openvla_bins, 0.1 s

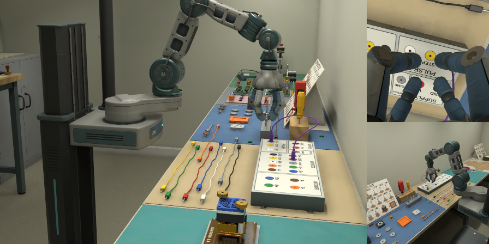R 291 -23 1630, -2 99 17, 69 -11 71, 32, tips 0 -25 158, 26 0 158, 0 25 158, -26 0 158. Base. Camera 525, 1 -97 -24

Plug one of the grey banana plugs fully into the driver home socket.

121 130 117 124 114 127 51 128 128 128 128 128 128 128 128 128 128 128 128 128 128 128
